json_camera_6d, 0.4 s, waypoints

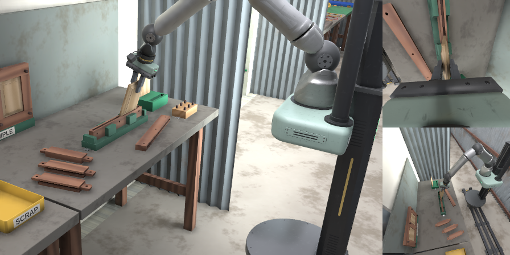R -213 -152 1645, -34 80 49, -83 -50 25, 17. Base. Camera 690, 6 -92 -39
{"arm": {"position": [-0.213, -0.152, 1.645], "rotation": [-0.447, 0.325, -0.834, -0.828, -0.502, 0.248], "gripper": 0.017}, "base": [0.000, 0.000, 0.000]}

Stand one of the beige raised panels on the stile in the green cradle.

{"arm": {"position": [-0.210, -0.148, 1.645], "rotation": [-0.447, 0.328, -0.832, -0.815, -0.534, 0.227], "gripper": 0.000}, "base": [0.000, 0.000, 0.000]}
